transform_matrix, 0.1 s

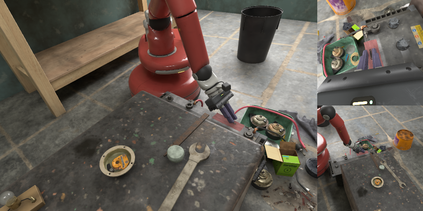R 560 235 242, 55 45 -71, 63 -77 0, 13. Camera 1099 -43 818, -76 -1 -65, 7 99 -10
matrix: 0.547 0.633 0.548 0.560 0.450 -0.774 0.446 0.235 0.706 0.003 -0.708 0.242; gripper: 0.013

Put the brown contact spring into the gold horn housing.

matrix: 0.551 0.626 0.551 0.563 0.446 -0.780 0.440 0.237 0.705 0.003 -0.709 0.238
